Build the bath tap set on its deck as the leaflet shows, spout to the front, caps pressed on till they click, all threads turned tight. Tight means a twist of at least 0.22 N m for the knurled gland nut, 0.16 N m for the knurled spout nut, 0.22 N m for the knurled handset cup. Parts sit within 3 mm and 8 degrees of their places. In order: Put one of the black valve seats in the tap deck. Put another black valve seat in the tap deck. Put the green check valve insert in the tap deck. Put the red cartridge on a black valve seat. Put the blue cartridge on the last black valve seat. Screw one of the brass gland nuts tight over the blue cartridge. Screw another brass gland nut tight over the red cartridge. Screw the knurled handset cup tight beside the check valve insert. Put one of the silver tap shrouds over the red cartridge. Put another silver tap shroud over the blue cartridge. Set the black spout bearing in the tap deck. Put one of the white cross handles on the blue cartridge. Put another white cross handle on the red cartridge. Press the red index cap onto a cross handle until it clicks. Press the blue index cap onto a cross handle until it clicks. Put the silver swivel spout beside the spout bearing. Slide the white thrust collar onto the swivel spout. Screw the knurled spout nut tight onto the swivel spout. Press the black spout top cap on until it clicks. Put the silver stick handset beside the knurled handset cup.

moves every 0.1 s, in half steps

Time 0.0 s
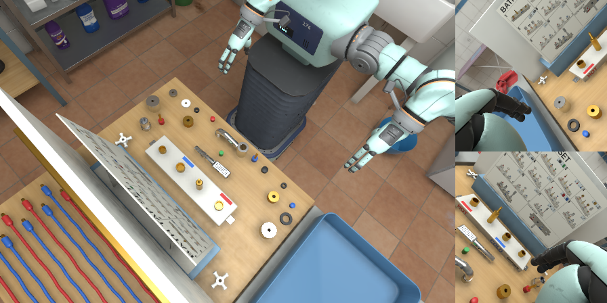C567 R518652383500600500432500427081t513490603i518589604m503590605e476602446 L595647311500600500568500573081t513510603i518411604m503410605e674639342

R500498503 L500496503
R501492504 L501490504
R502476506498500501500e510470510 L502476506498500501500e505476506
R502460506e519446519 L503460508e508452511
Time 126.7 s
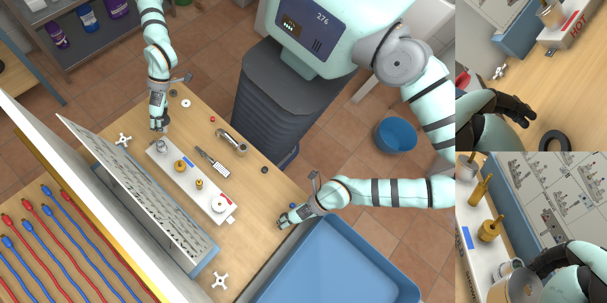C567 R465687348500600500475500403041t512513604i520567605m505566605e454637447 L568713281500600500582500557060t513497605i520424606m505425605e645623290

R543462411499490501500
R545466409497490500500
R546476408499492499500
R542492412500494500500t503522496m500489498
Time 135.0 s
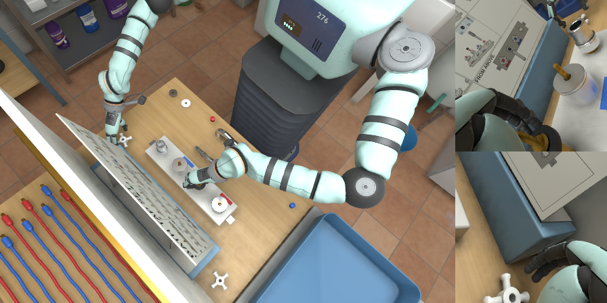C567 R426712346500600500469500405051t513507605i520571605m505571605e458645433 L494701304497600496598504521035t513488604i520440606m505441605e585636288

L500536503
L500532503
L501526504499500501500e500512503
L501516501e501504501
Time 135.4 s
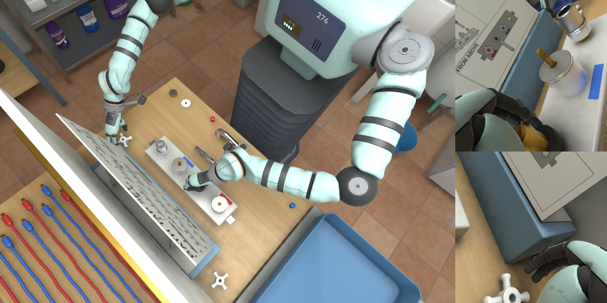C567 R426712346500600500469500405051t513507605i520571605m505571605e458645433 L494708304496600496598504521035t513488604i520440606m505441605e584640290

L499506501e501504501
L500502503
hold
hold
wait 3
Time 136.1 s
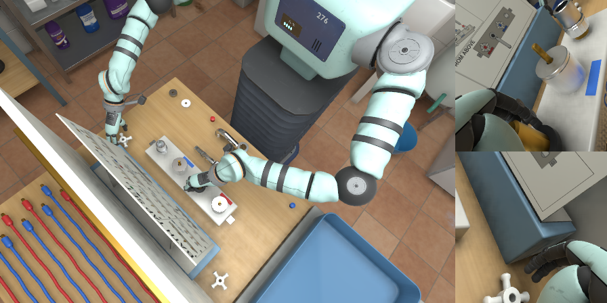C567 R426712346500600500469500405051t513507605i520571605m505571605e458645433 L494709304496600496598505521035t513488604i520440606m505441605e584641290

hold
hold
R500510500t500504500i500495500m500495500 L500498500500498500500t500492499i499504499m500503499
R500520500 Lt501500500i500501500m500501500
R499524501t500504500i500495500m500495500 Lt500501500i500499500m500499500
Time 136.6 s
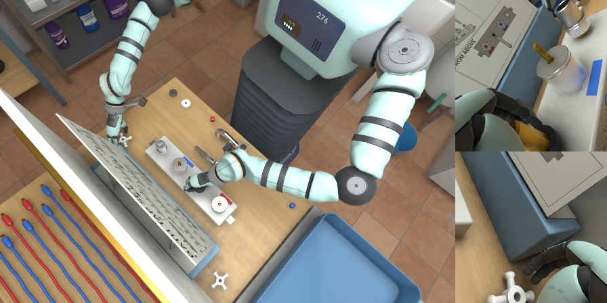C567 R426715346500600500469500405044t513510605i520567605m505567605e458646432 L494709304496600496598504522037t513490604i520440606m505441605e584641290

R499522501t500504500i500495500m500495500 L500498503500502500500t500501500i500498500m500498500
R501516501t500504500i500495500m500495500 Lt499502500i500498500m500497500
R500510503t500504500i500495500m500495500 L500494503t500502500i500497500m500497500
Rt500504500i500495500m500495500 L500478503t500504500i500493500m500493500
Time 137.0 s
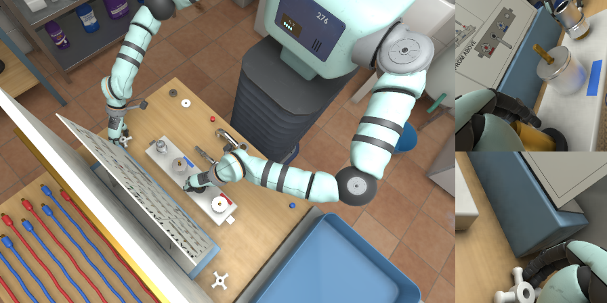C567 R426719346500600500469500405035t513514605i520562605m505561605e460648431 L494708304496600496598504521042t513492605i520437606m505437605e584640290

Rt500505500i500495500m500495500 L500454503t500501500
Rt500505500i500495500m500495500 L500426503t500498500
Rt500505500i500495500m500495500 L503406503m501498500
Rt500505500i500494500m500495500 L523408497
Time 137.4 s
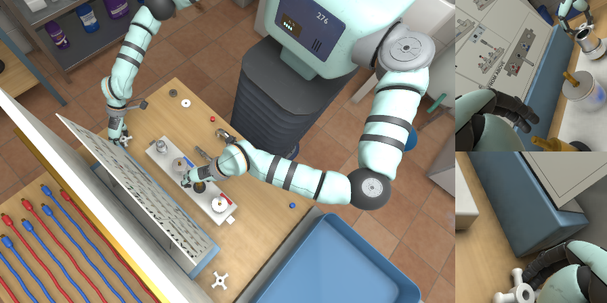C567 R426719346500600500469500405025t513518605i520556606m505556606e460648431 L495692304496600496598505521047t513491605i520431606m505432605e586632286

Rt500500499i500494500m500494500 L549424490i500500499
Rt500506499i499498499m500498499 L575452481501500499500e575450473
Rt501515496i499496498m500495497 L596476474503500497500t499499500
Rt502523494i498493497m499493496 L605490471
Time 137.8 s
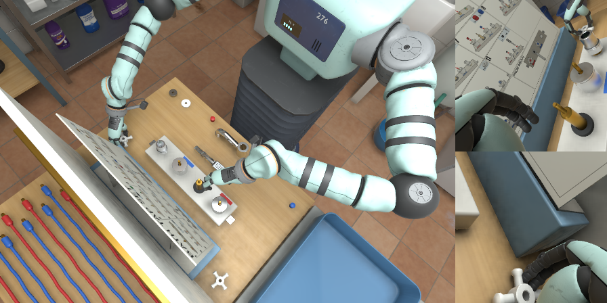C567 R426719346500600500469500405022t513520604i520555605m506554605e460649431 L513683298496600497598504521046t513490605i520432605m506432605e601621281

R500494503t502523493i499491497m499491496 L606496473503500497500
R503480506i499490497m499490496 L606500473503500494500
R509464511t501520494 L606500473
R533456530500496500500 L606502473503500497500
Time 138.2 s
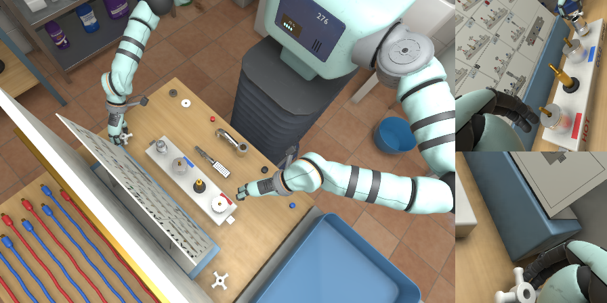C567 R428713347500600500469500405021t513521604i520555605m505554605e458647434 L536682292498600498598502521045t512490605i520432605m506432605e624614281

R562456545500492500500 L605504474503500497500
R582456545500490500500 L597504476503500497500
R591458536499488499500 L583504478
R593458517500486497500 L559504486
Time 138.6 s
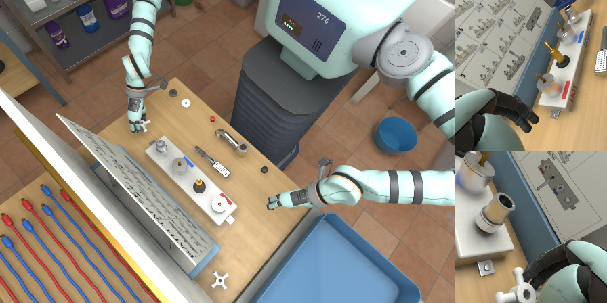C567 R446704356499600500477499403021t513521604i520554605m505554605e456642449 L556683286499600500598501521045t512490605i520432605m506432605e641605288

R593456497500484497500 L537502491500500497500
R586454473501484499500 L517502497
R580454453501482499500 L504500501
R572454436499482499500
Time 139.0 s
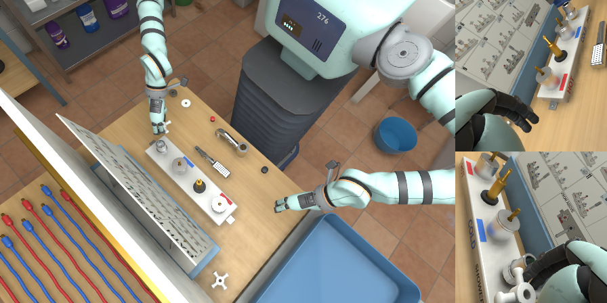C567 R465694348500600500490500401021t513521604i520554605m505554605e456641446 L559684285500600500598500521045t512490605i520432605m506432605e645603290

R562454426499484499500
R552460419500486500500
R543466414500486500500
R534474418499488499500
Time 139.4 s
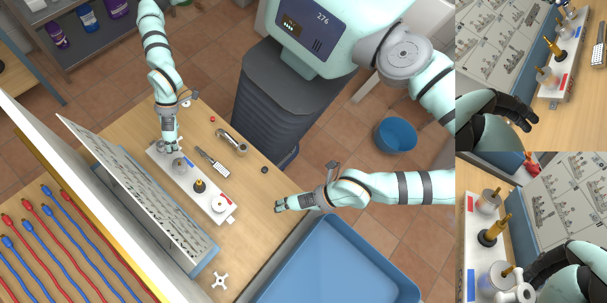C567 R476686329500600500501500400021t513521604i520554605m505554605e456640427 L559684285500600500598500521045t512490605i520432605m506432605e645603290

R524486428499492499500
R513502453
R504512479499498501500
R500510494
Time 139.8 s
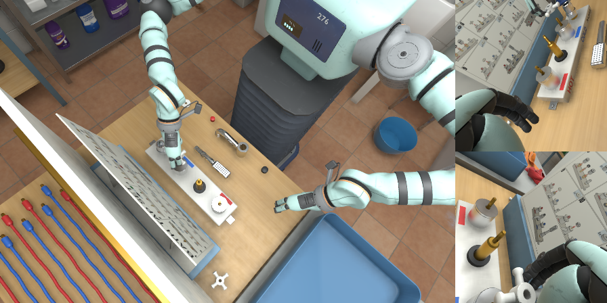C567 R478687319500600500504500400021t513521604i520554605m505554605e460640415 L559684285500600500598500521045t512490605i520432605m506432605e645603290

R501502501
hold
hold
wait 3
L499498507
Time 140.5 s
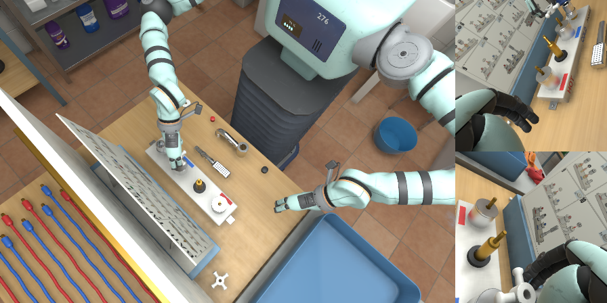C567 R478688319500600500504500400021t513521604i520554605m505554605e460641415 L559684285500600500598500521045t512490605i520432605m506432605e645603290

hold
hold
hold
R500508503501498499500
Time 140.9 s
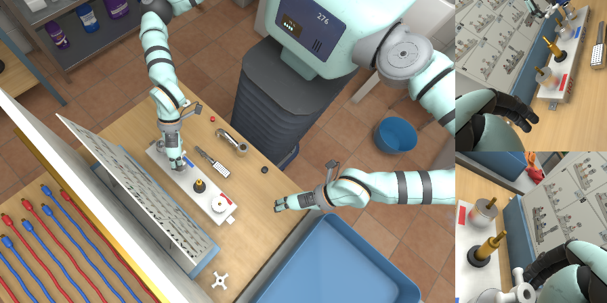C567 R478688319500600500504500400021t513521604i520554605m505554605e460641415 L559684285500600500598500521045t512490605i520432605m506432605e645603290

R501520504503498497500
R501522504503498497500
R503520503
R501516501
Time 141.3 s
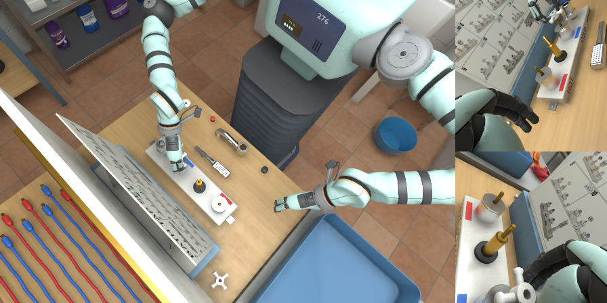C567 R479693319501600502505502400021t513521604i520554605m505554605e461643415 L559684285500600500598500521045t512490605i520432605m506432605e645603290

R500510503
hold
hold
Rt502520494m499492497
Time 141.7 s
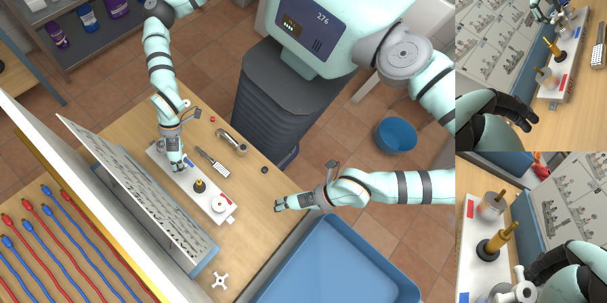C567 R479694320501600502505502400017t512522604i520552605m505552604e461644415 L559684285500600500598500521045t512490605i520432605m506432605e645603290

hold
hold
R499508501
R499520501
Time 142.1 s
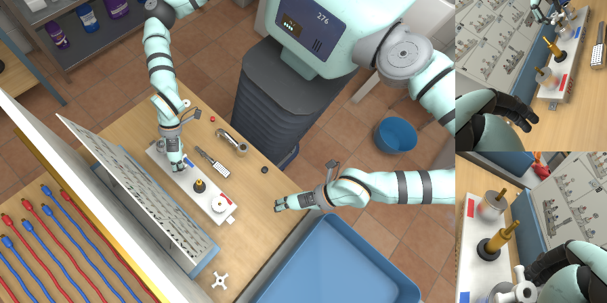C567 R479696320501600502505502400017t512522604i520552605m504552604e462644415 L559684285500600500598500521045t512490605i520432605m506432605e645603290

R499524501
R501520501
R501518501
R500514503
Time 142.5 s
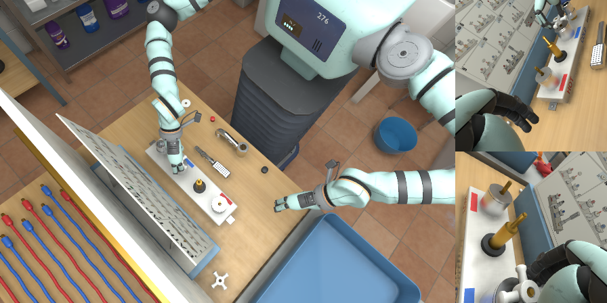C567 R479700319501600502505502400016t512523604i520552604m504552604e463646414 L559684285500600500598500521045t512490605i520432605m506432605e645603290

hold
L500498503
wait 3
R500498503
Re496502490 L499496504e503498503
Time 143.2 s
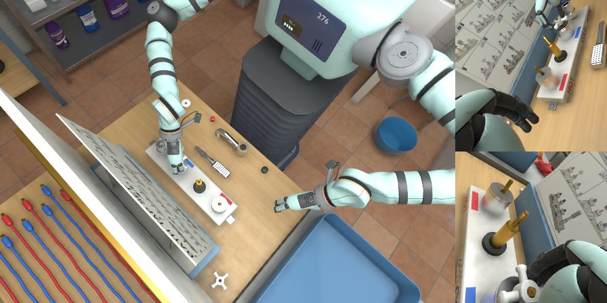C567 R479700319501600502505502400016t512523604i520552604m504552605e463646414 L559684285500600500598500521045t512490605i520432605m506432605e645603290

Re491508492 Le504500504
Re490514490 Le509506506
R500496500e487518490 L500496503e510508507
Re484520490 Le511510508
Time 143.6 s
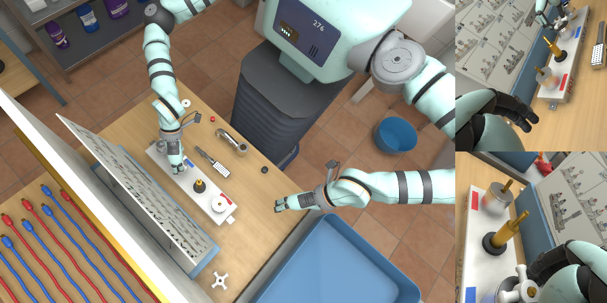C567 R479700319501600502505502400016t512523604i520552604m504552605e460649414 L559684285500600500598500521045t512490605i520432605m506432605e645604290

R500494503e483522489 Le511514511
Re483522489 L499496504e511514511
Re482522487 Le510514513
Re483522486 Le510516513
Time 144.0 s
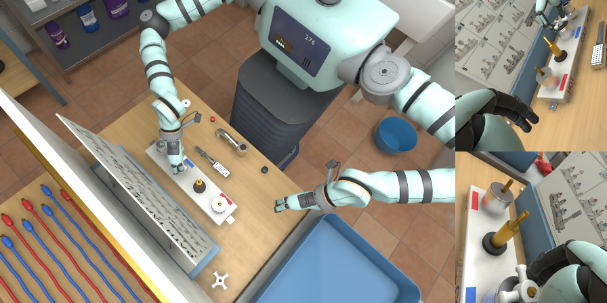C567 R479700320501600502505502400016t512523604i520552604m504552605e456654414 L559684285500600500598500521045t512490605i520432605m506432605e647607292

R501496501e484522485 Le510518513
Re486518486 L499500504e509516511
Re489516486 Le507514510
R499498501e491512486 L500500503e507512510
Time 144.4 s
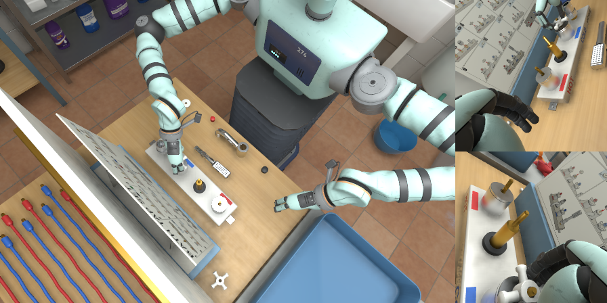C567 R479700320501600502505502400016t512523604i520552604m504552605e452659412 L559684285500600500598500521045t512490605i520432605m506432605e649611295

Re494508489 Le504508507
R501500501
R501498501
hold
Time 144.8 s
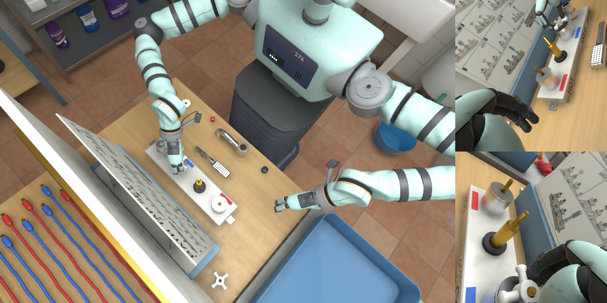C567 R479700320501600502505502400016t512523604i520552604m504552605e451660412 L559684285500600500598500521045t512490605i520432605m506432605e649612295

hold
Rt502516495i499493498m500494497 L487498490t500501500m500499500
Rt501506499i500498500m500497499 L472496475
Rt500499500i500501500m500501500 L455494455500504500500
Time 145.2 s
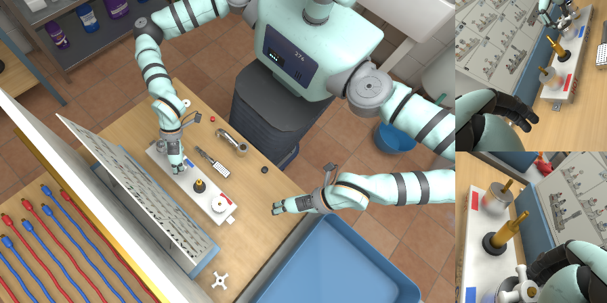C567 R479700319501600502505502400017t512523604i520552605m505552605e451660412 L556683282500600500598500521046t512490605i520432605m506431605e647614293

Rt500499500i500501500 L440494438500508500500
Rt500498500i500502500m500502500 L433496431500512500500
R500496503t500498500i500503500m500502500 L432498430499514501500
R500480503t501496500i500506500m500507500 L430502428499514501500
